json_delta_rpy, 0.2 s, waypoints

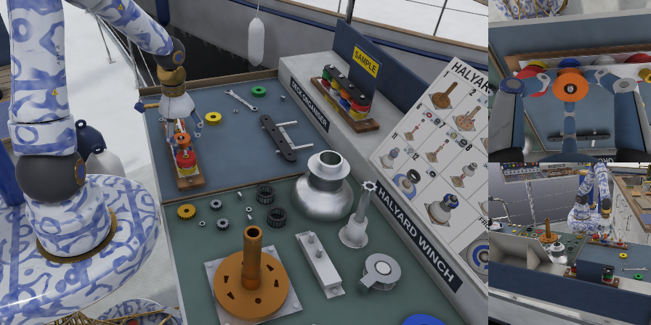R 345 230 939, 1 0 -100, 64 77 1, 45, tips 0 -29 146, 27 16 146, -28 16 146. Base. Camera 182 -595 1577, 30 69 -66, 92 -39 1

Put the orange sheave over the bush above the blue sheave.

{"arm": {"position": {"x": -0.4, "y": -0.2, "z": -11.9}, "rotation": {"roll": 0.1, "pitch": 0.0, "yaw": 0.0}, "grip": 0.21, "thumb": {"thumb_x": 0.0, "thumb_y": 10.7, "thumb_z": -3.9}, "index": {"index_x": -14.6, "index_y": -9.0, "index_z": -5.8}, "middle": {"middle_x": 14.1, "middle_y": -8.4, "middle_z": -5.3}}, "base": {"forward": 0.0, "left": 0.1, "turn_left": 0.0}}
